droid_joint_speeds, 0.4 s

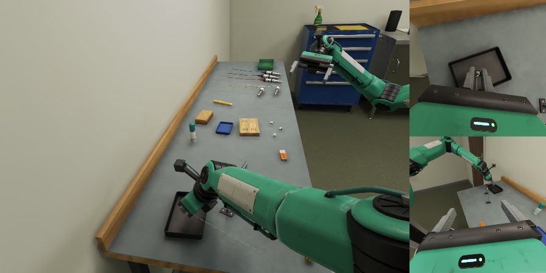R joints 59 21 -33 88 -67 83 -54, 602 -12 300, -25 92 -30, 95 29 11, 110. L joints -46 105 23 100 -111 35 47, 613 579 63, 57 11 -81, 19 -98 0, 16. Torso joints 619. Camera 194 848 608, 65 -55 -53, -67 -74 -5

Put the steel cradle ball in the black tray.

[0.00, 0.00, 0.00, 0.00, 0.00, 0.00, 0.00, 0.00, -0.26, 0.12, -0.01, -0.09, -0.17, -0.23, 0.27, 1.00, 0.002]
